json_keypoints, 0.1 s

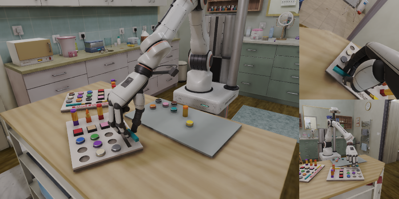R 728 85 53, -1 1 -100, 96 -27 -1, 8, tips 22 53 176, 33 83 178, 9 82 178, -14 60 80, -31 59 72. Base. Camera 1120 524 421, -69 -60 -40, -65 76 -3
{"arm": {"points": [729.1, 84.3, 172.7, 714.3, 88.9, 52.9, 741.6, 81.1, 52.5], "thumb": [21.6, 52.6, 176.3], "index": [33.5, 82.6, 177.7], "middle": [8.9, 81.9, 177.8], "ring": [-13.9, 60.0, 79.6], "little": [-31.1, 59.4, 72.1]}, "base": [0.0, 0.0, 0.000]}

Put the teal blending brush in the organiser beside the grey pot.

{"arm": {"points": [742.3, 75.7, 167.0, 732.6, 79.1, 47.0, 751.2, 71.8, 47.0], "thumb": [22.7, 64.3, 172.3], "index": [32.4, 76.8, 175.8], "middle": [8.2, 76.5, 174.9], "ring": [-14.1, 60.3, 79.4], "little": [-30.6, 59.4, 71.9]}}
